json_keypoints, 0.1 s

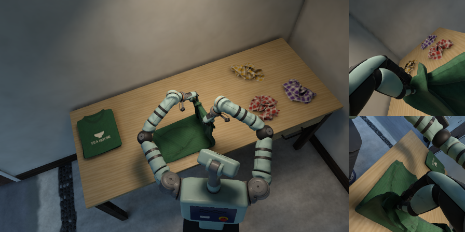R 481 28 1063, 6 -13 -99, -29 95 -14, 0, tips 12 28 105, 17 39 104, 6 40 105. L 656 114 1063, 15 -30 -94, -58 75 -33, 2, tips 10 -29 105, 18 -42 105, 4 -44 107. Base. Camera -233 54 2394, 50 12 -86, 9 -99 -9
{"right": {"points": [473.8, 42.6, 1182.2, 484.4, 18.1, 1064.7, 478.6, 37.0, 1062.0], "thumb": [12.2, 27.8, 104.6], "index": [17.3, 39.1, 104.5], "middle": [6.2, 40.3, 104.9]}, "left": {"points": [637.2, 150.2, 1176.1, 649.2, 121.8, 1059.6, 661.8, 105.6, 1066.9], "thumb": [10.2, -28.5, 104.9], "index": [17.8, -41.9, 105.4], "middle": [3.6, -44.0, 107.2]}, "base": [0.0, 0.0, 0.000]}

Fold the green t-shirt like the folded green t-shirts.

{"right": {"points": [480.5, 30.9, 1182.6, 491.1, 6.3, 1065.2, 485.2, 25.2, 1062.4], "thumb": [16.6, 59.8, 89.2], "index": [15.4, 20.7, 94.4], "middle": [4.1, 31.4, 99.5]}, "left": {"points": [642.3, 139.5, 1176.0, 655.9, 109.9, 1060.1, 667.5, 95.1, 1067.0], "thumb": [16.9, -62.6, 87.7], "index": [14.9, -20.1, 92.9], "middle": [4.6, -30.0, 98.4]}, "base": [-5.1, 13.4, -0.006]}
